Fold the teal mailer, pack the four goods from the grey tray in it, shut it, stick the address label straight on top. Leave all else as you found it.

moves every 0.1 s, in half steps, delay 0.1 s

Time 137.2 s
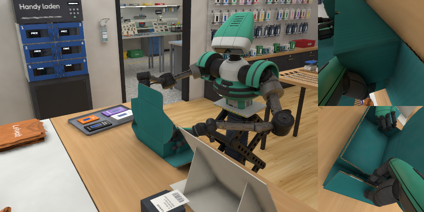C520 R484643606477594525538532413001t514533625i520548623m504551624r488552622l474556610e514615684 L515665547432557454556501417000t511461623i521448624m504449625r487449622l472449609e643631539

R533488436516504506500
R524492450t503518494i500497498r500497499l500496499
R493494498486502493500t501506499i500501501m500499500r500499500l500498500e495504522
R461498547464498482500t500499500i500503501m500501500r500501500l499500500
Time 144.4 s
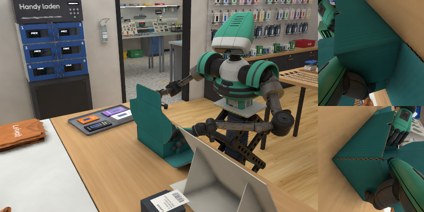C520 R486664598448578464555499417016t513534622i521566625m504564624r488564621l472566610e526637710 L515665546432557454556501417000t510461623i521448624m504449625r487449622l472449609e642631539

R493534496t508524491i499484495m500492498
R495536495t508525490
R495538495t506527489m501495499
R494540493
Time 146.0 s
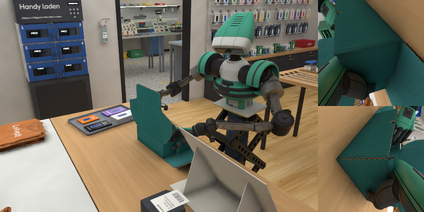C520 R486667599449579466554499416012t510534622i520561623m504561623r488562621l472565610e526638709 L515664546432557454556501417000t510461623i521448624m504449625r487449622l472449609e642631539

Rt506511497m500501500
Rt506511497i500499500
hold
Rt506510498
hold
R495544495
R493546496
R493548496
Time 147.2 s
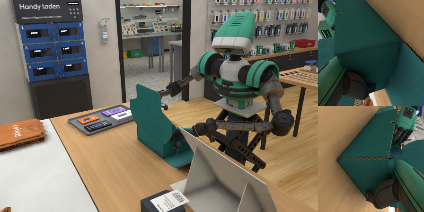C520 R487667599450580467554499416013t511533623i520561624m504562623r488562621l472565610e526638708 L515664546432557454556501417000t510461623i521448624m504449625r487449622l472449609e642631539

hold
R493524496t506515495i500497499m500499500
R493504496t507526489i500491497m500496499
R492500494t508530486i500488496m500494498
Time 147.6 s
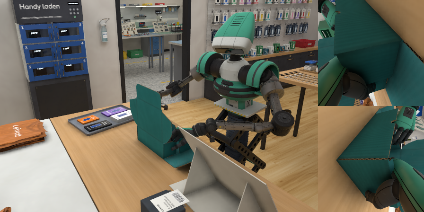C520 R487667599450580467554500416013t511534623i520561624m504562623r488562621l472565610e526638708 L515664546432557454556501417000t510461623i521448624m504449625r487449622l472449609e642631539

Rt507531485i500487495m500493498r500499500l500499500
Rr500497500l500496500
Rt505531485i499488496m500495499r500496500
R498510492t505532485m501495499r500496500l500496500
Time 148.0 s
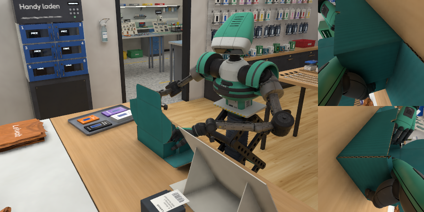C520 R486666599449579468554501416005t514537622i521557623m504557623r488560621l472562610e526638709 L515665546432557454556501417000t510461623i521448624m504449625r487449622l472449609e643631539

R498516492
R498522494
R498528492t504532484m500495498
R498530492
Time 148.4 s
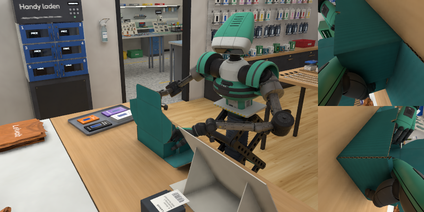C520 R486666599448579467554500416004t513537623i520556623m505557623r488558621l472559610e526638709 L515664546432557454556501417000t510461623i521448624m504449625r487449622l472449609e643631539

R498532494t507532484i500489495
Rt507532484
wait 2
R498536492
R498540492
hold
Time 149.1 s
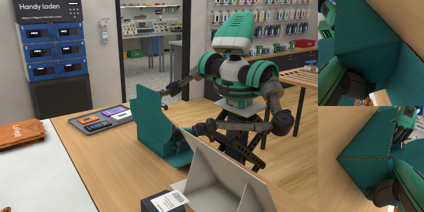C520 R486667599448579468553500415004t513537623i521555623m504556623r488558621l472559610e526638709 L515664546432557454556501417000t510461623i521448624m504449625r487449622l472449609e642631539

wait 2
R498546494t506527488i499493497m500497499
R498550494t505523490i499495498m500498499
Rt505520492i500496498m500499499
R496550493t505518493i500498499m500500499
Rt505517494m500501500
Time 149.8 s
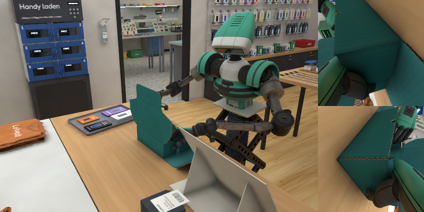C520 R486667599449580468553500415005t512536623i521555623m504556623r488557621l472559610e526638709 L515664546432557454556501417000t510461623i521448624m504449625r487449622l472449609e642631539

Rt505516495i500499500
Rt505515495
Ri500499500
Rt505514496
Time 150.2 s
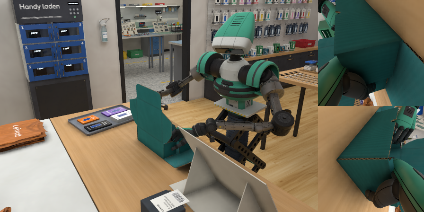C520 R486667599449580468553500415006t511535623i521556623m504557623r488557621l472559610e526638708 L515664546432557454556501417000t510461623i521448624m504449625r487449622l472449609e642631539

Rm500500501
hold
hold
Ri500500499
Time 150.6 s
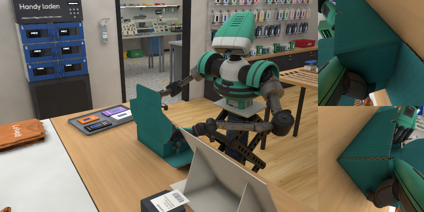C520 R486667599450580468553500416007t511535623i521556623m504557624r488557621l472559610e526638708 L515664546432557454556501417000t510461623i521448624m504449625r487449622l472449609e642631539

R495548495t505514496
hold
Ri500499501
hold
Ri500499500
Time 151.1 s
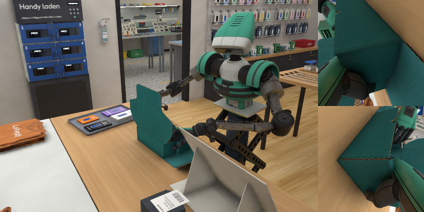C520 R486667598450580468553500416007t511535623i521556624m504557624r488557621l472559610e526638708 L515664546432557454557501418000t510461623i521448624m504449625r487449622l472449609e642631539

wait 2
R495530497t506523491i500495498m500498499
R493514498t508533484i499489495m500495497
R495504497t508533484i499488495
R497496497t508534483i500488495m500494497r500498500l500499500
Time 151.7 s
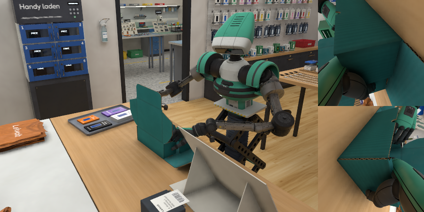C520 R486667599450581469554501416004t512537623i520556623m504557623r488558621l472559610e526638708 L515665546432557454556501417000t510461623i521448624m504449625r487449622l472449609e643631539

R497494495i500487495r500495498
R497494495
R497496497t506533483r501495498
hold
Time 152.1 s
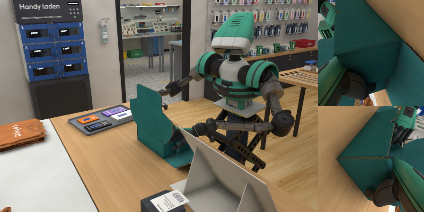C520 R486666599449580468554501416004t513537623i521555623m504557623r487557621l472558610e526637709 L515665546432557454556501417000t510461623i521448624m504449625r487449622l472449609e643631539

hold
hold
Rt505533483
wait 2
R497508497
R497516497
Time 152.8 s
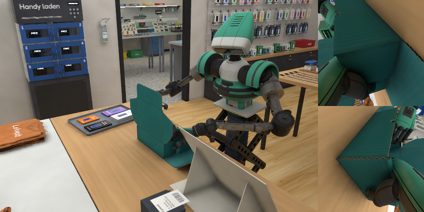C520 R486666599449580468554501416004t513537623i521556624m504557623r488557622l472558610e526637709 L515665546432557454556501417000t510461623i521448624m504449625r487449622l472450609e643631539

R497522497
R497524497i499487494
R497532497t505533483m501494498
R497538497t505533483
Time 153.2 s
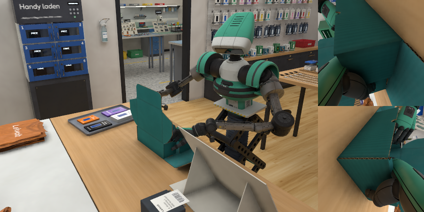C520 R486667599449580468554500416004t512537623i520555623m504556623r488556621l472558610e526638709 L515664546432557454556501417000t510461623i521448624m504449625r487449622l472449609e643631539

R495540497t507534483
R495540497i500488495
Rm500494497
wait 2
R497546497t507528487i500491496m500496498r500497499
R497550495t506524490i500493497m500497499
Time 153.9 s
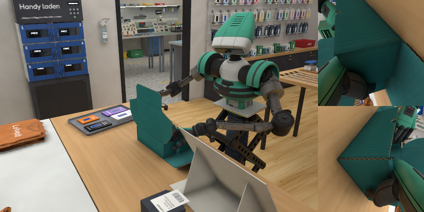C520 R486667599449580468553500415004t512537623i520555623m505556623r488556621l472558610e526638708 L515665546432557454556501417000t510461623i521448624m504449625r487449622l472449609e642631539

Rt506522491i500495498m500498499r500498499
R497550497t505520493i500496499m500499500
Rt505518494i500497499
Rt505518494i500498499
R495550497t505517494m500499500r500499500
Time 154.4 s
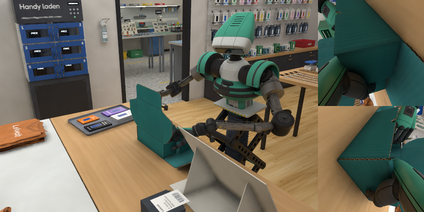C520 R486667599449580468553500415005t511535624i521555623m504556624r488556621l472558610e526638708 L515664546432557454556501417000t510461623i521448624m504449625r487449622l472449609e642631539

hold
Rt505516495i500499500
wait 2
Rt505513496i499500500m500501500
R495552497t505512497
Rt505511497i500501500
R495554497t505510497
R495554497i500501500
R495556497t505510497
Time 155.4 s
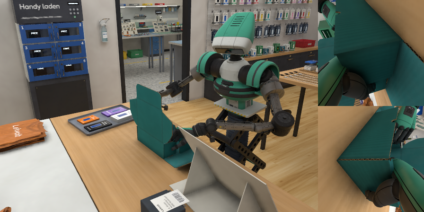C520 R486667598450580468553499415007t511535624i521557624m504557624r487556621l472558610e526638708 L515664546432557454557501418000t510461623i521448624m504449625r487449622l472449609e642631539

Rm500501500
Rt505509498
hold
Ri500501500
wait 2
R491538498t505518494i500496499m500498499r500498499
R491522498t507530487i500489496m500494498r500497499
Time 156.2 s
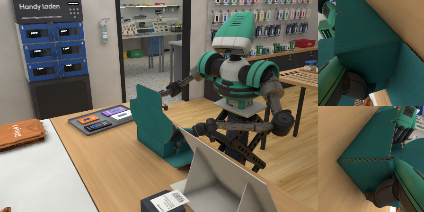C520 R486668598451581468554499416010t511534624i520558624m504558624r488556621l472558610e526638708 L515665546432557454557501418000t510461623i521448624m504449625r487449622l472449609e642631539

R491510498t508536482i500486494m500493497r501496498
R493502498
R493500498t507535483m500493498l500499500
Ri499487495m500493497
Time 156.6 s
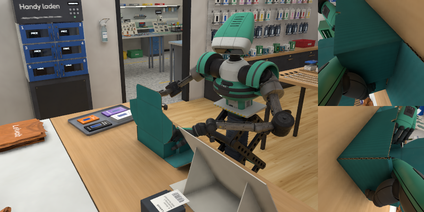C520 R486667599450581468554501416004t513537623i521555623m504556623r488556621l472558610e526638708 L515665546432557454556501417000t510461623i521448624m504449625r487449622l472449609e643631539

R495500497494496502500
R495504495t505534482
R493510498
R493518498
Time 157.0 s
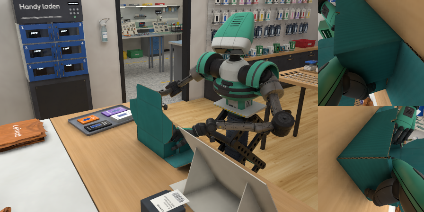C520 R486667599450580468554500416004t514537624i523555624m504556624r488556621l473557610e526638708 L515665546432557454556501417000t510461623i521448624m504449625r487449622l472449609e643631539

R494526500
R494534500
R492542500
R492548500
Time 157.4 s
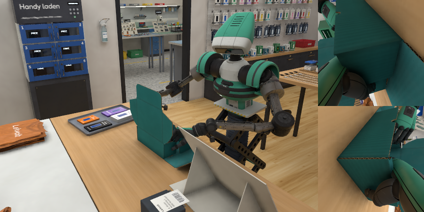C520 R486667598449580467554500416004t513537624i523555624m504556624r488556621l473557610e526638708 L515664546432557454557501418000t510461623i521448624m504449625r487449622l472449609e643631539

R492552500
R492554500
R492556500
hold
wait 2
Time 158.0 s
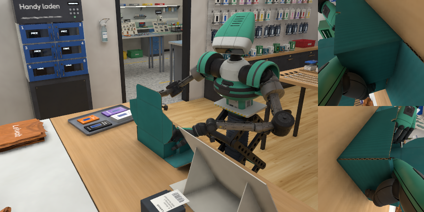C520 R486667598450580468553500415004t512536624i521555623m504556624r488556621l473557610e526638708 L515664546432557454557501418000t510461623i521448624m504449625r487449622l472449609e642631539

hold
R492558500t506530486i498491496m501495498r500497499
Rt506527488i498493496m501496498r500498499
Rt505525490i498494497m500497499
Rt505523491i499495498m500498499
Rt505521492r500499500
Rt505520492i500496499
Rt505520493
Rt505519493
hold
Ri500497499m500498500
hold
Rt505518494
hold
R492548500t505523491i500494498m500497499r500498499 Lt507478491i499510496
R492534500t506525490m500497498 Lt507477491
R491520498
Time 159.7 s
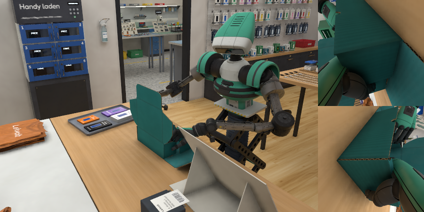C520 R486667599450581468553500416005t512536624i521555624m504556624r487557621l473557610e526638708 L515665546432557454557501418000t510461623i520448624m504449625r487449622l472449609e642631539

R493508498i499493497 Li500511495
R493504498
R495502495 L499540490495502505500
Rt504524490 L499540490494502508500
